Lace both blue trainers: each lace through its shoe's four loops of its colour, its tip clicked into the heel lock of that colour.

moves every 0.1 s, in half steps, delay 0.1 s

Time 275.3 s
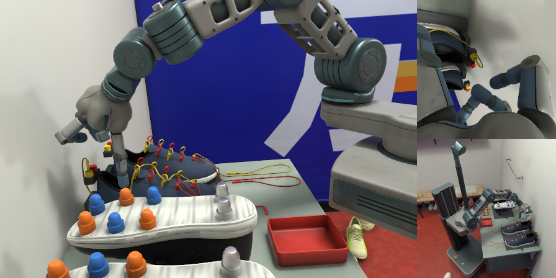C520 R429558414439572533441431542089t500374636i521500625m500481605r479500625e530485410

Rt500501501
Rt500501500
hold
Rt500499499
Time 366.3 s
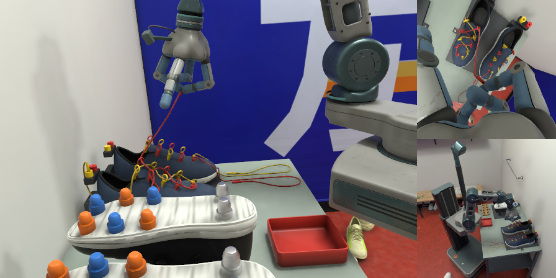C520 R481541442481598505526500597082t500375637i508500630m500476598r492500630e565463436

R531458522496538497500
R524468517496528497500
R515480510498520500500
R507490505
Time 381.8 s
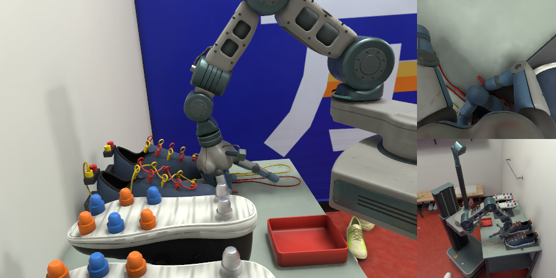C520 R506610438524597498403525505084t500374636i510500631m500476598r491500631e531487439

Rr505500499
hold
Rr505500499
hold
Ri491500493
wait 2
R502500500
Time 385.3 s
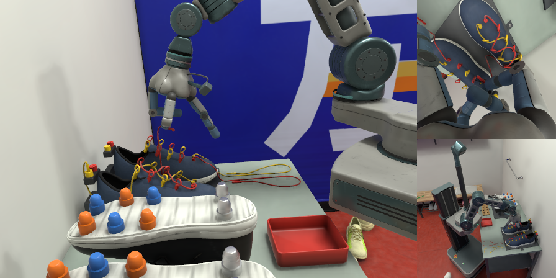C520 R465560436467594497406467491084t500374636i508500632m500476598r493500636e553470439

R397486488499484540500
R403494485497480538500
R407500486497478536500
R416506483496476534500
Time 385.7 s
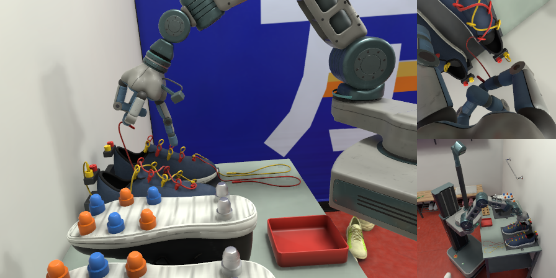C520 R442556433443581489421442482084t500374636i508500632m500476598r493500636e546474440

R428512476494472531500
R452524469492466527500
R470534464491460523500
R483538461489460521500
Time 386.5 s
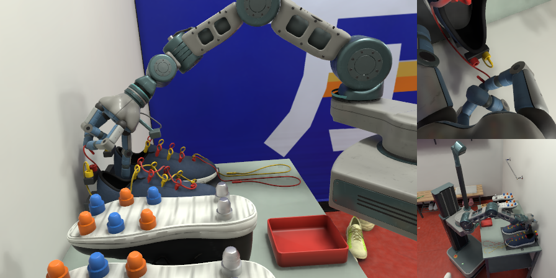C520 R424565420432557453457418462084t500374636i508500632m500476598r493500636e528493449

R497514494
R500506498
hold
hold
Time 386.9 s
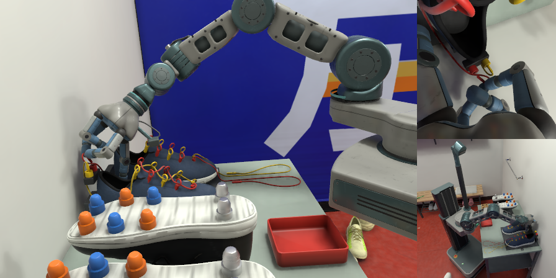C520 R423568417433556451459417462084t500374636i508500632m500476598r493500636e526496449

R500500500
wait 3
R498504500
R498508500
R498510500
R500510500
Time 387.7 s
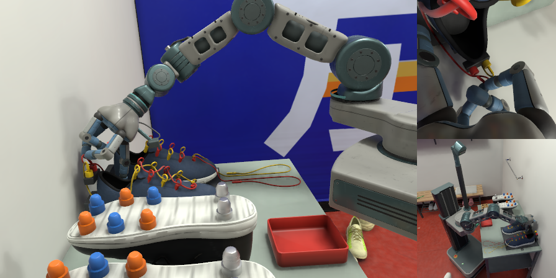C520 R423569417433556451459417462084t500374636i508500632m500476598r493500636e526497449

R500508500
R500506500
hold
hold
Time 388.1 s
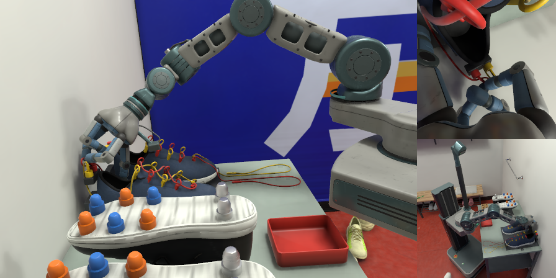C520 R423571417433556451459417462084t500374636i508500632m500476598r493500636e525498449

hold
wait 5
R502502502i495500496r504500498
R503502504
R505500505
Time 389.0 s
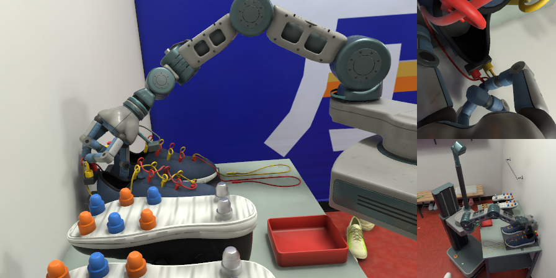C520 R423571417433556451459417462084t500374636i508500633m500476598r493500636e525498449

R507498507
R507498507
R507498507
R505500507
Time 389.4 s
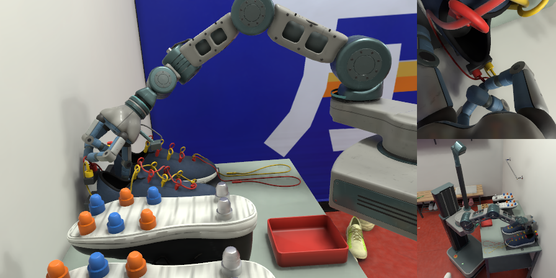C520 R424570418433556451459417462084t500374636i509500633m500476598r493500636e526497450

R505500507
R505500507
R505500505
R504500503
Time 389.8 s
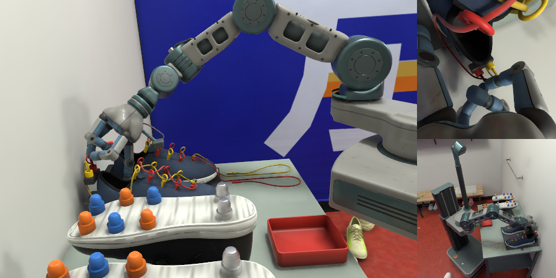C520 R425570420433556451459417462084t500374636i509500633m500476598r493500637e527497451

R502500502
hold
hold
hold
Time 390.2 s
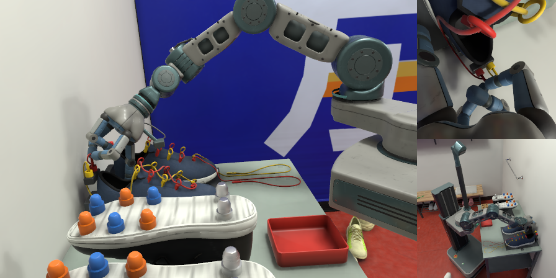C520 R426570420433556451459417462084t500374636i509500633m500476598r493500637e527496451

hold
hold
hold
R502502500
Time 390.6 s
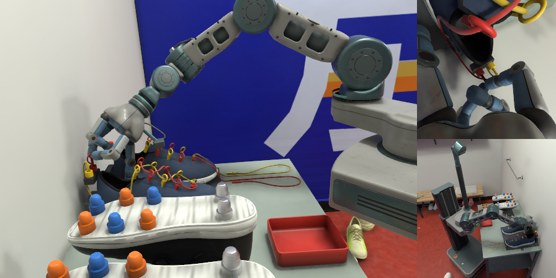C520 R426570420433556451459417462084t500374636i509500633m500476598r493500637e527497451

hold
R500504500
R500506500
R500506500
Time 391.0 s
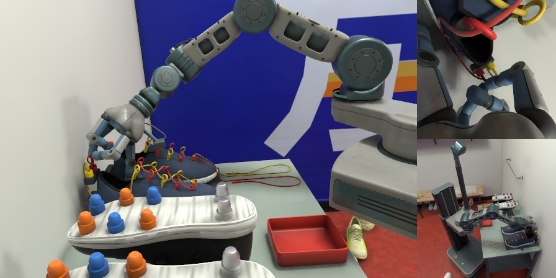C520 R426571420433556451459417462084t500374636i509500633m500476598r493500637e527497451

R500504500
R500504500
hold
hold
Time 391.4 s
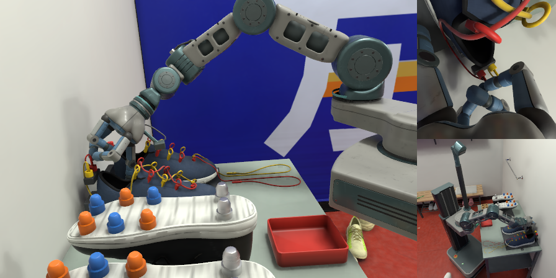C520 R426572420433556451459417462084t500374636i507500631m500476598r493500636e527497451

hold
hold
Ri494500501
Ri506500506
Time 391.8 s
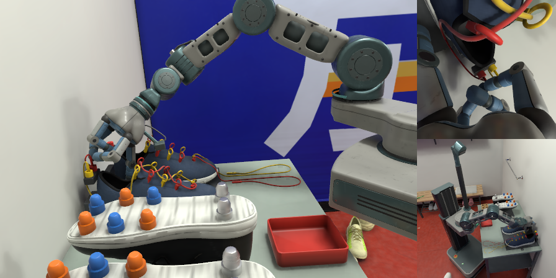C520 R426572420433556451459417462084t500374636i507500631m500476598r493500637e527497451

Ri510500508
Ri511500508
Ri511500507
Ri512500506
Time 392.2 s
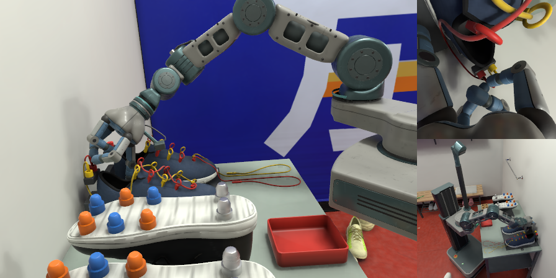C520 R426572420433556451459417462084t500374636i515500639m500476598r496500635e527497451

Ri512500506
Ri512500505
Ri513500505
Ri513500504
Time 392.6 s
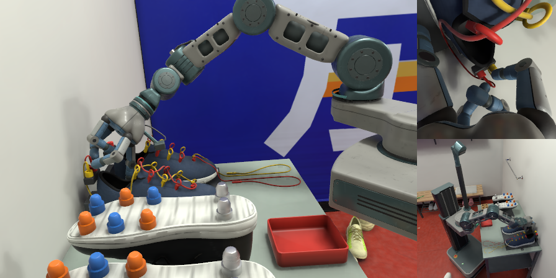C520 R426572420433556451459417462084t500374636i528500646m500476598r497500634e527497451

Ri513500504
Ri513500503
Ri510500503
R498500498i508500502
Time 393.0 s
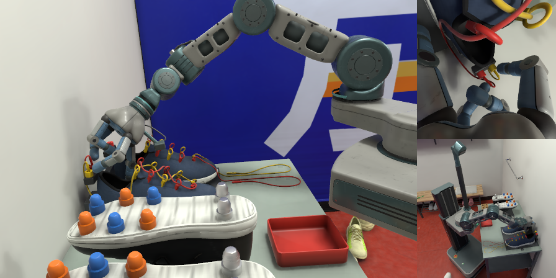C520 R426572420433556451459417462084t500374636i543500651m500476598r497500634e527497451

R498498498i506500502
R498492498i506500502
R498484498i505500502
R500478498i505500502
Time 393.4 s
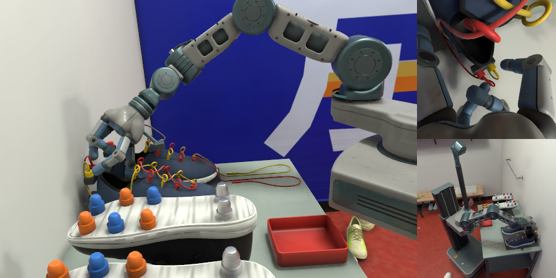C520 R426571420433556451459417462084t500374636i552500654m500476598r497500634e527497451

R502474500502500498500i505500502
R504470501505502495500i505500502
R506466499509504489500i505500502
R508464497512506485500i504500501
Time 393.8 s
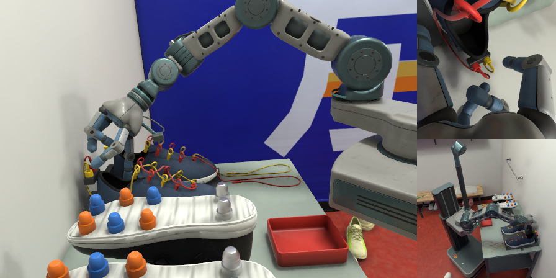C520 R426566420434558452458418461084t500374636i558500656m500476598r497500634e529493450

R511462495515508482500
R508468497512508483500
R506478497510506487500
R502490498505504493500
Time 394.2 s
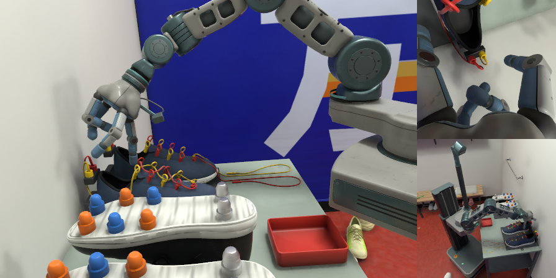C520 R428559419439569461447428456084t500374636i561500657m500476598r497500634e532485445

R500496500
R500498500
hold
Rt500518514i482500493m500511510r490500495
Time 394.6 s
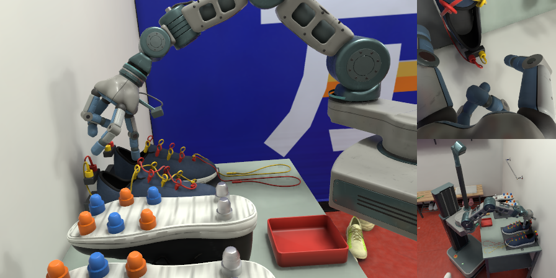C520 R428557419441572464444431455084t500374636i561500657m500476598r497500634e532484443

Rt500559531i461500471m500535524r483500490
Rt500599527m500538523
Rt500598509m500530516r490500495
Rm500514505
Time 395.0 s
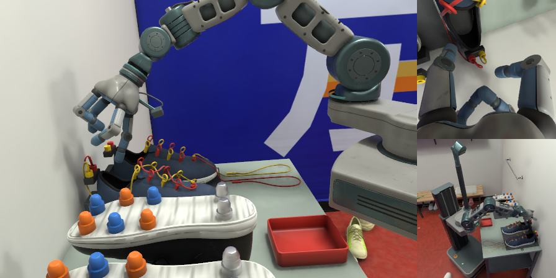C520 R428557419440572464444430455053t500429666i529500637m500502618r483500626e532484443

Rt500528493i497500495m500506501
Rt500512495i498500495m500506501
Rt500509496i498500496
hold
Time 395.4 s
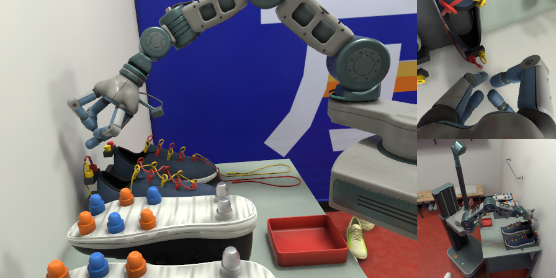C520 R428557419440572464444430455004t500494660i522500627m500517623r479500625e532484443

Rt500493500m500495502
Rt500492501m500495502
Rt500491500m500495502
Rt500473509m500495502
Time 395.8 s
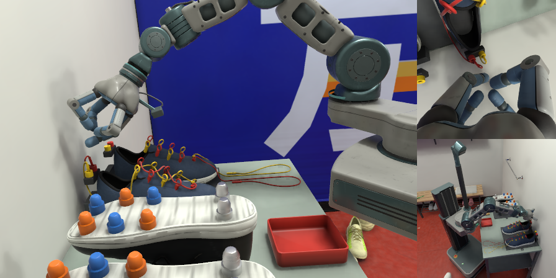C520 R428557419440572464444430455005t500493659i521500624m500516625r479500625e532484443

Rt500473508m500495501
Rt500473507m500495501
Rt500472502m500494500
Rt500472501m500494499
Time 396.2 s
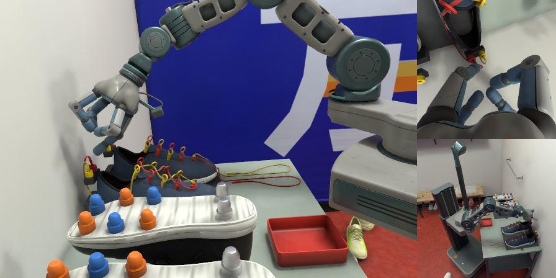C520 R428557419440572464444430455027t500465667i521500624m500511627r479500625e532484443

Rt500472498m500494498
Rt500473496m500493496
Rt500477494m500493496
Rt500480494m500493496
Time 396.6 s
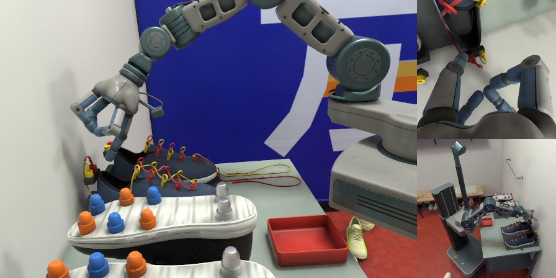C520 R428557419440572464444430455056t500429666i521500624m500504625r479500625e532484443

Rt500485494m500494496
Rt500491495m500495500
Rt500490495m500494495
Rt500483490m500494494
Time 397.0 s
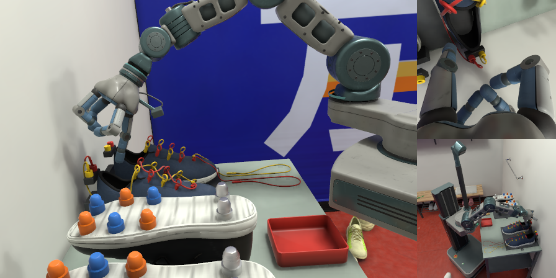C520 R428557419440572464444430455070t500408659i521500624m500496621r479500625e532484443

Rt500480488m500494492
Rt500482488m500494493
Rt500483486m500494494
Rt500487489m500494494
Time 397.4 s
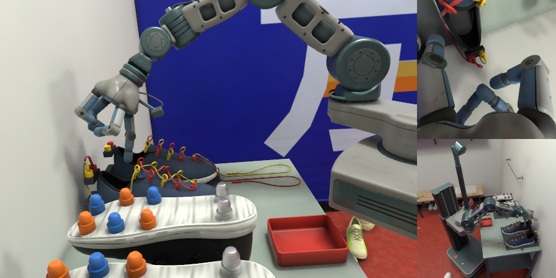C520 R428557419440572464444430455084t500387647i521500624m500489614r479500625e532484443

Rm500495494
Rm500495494
Rm500495494
Rm500495494
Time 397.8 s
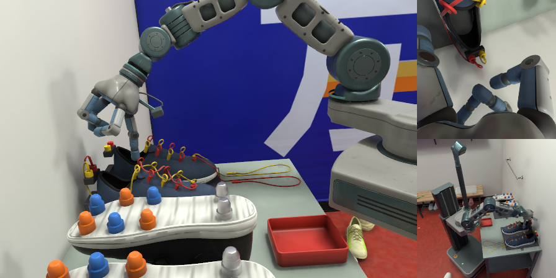C520 R428557419440572464444430455090t500374636i521500624m500483607r479500625e532484443

Rm500495494
Rm500496495
Ri495500502r505500502
Rm500499498
